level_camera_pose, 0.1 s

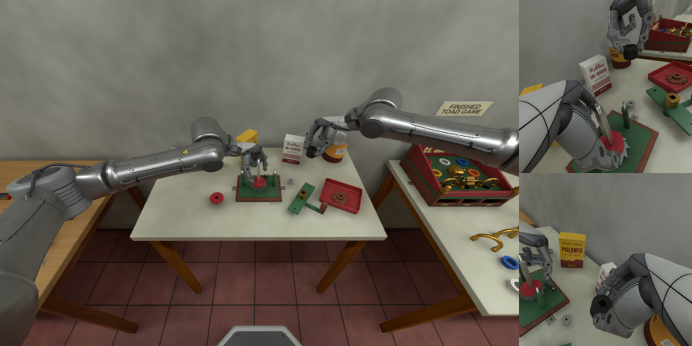R 181 434 529, -33 93 -15, -43 0 90, 25, tips 15 29 134, 26 70 135, 6 70 135, -12 46 60. L -2 496 475, 30 93 -21, -57 0 -82, 36, tips 13 -15 134, 16 -86 135, 7 -47 79, -11 -44 69. Base. Head 0 46. Camera 1340, 0 72 69, 100 0 0
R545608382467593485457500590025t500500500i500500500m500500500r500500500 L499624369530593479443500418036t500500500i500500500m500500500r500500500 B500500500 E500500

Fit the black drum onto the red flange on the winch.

R537598380468593483452500588010t501522494i498486495m500491497 L499616369530593478443500418035r500500502
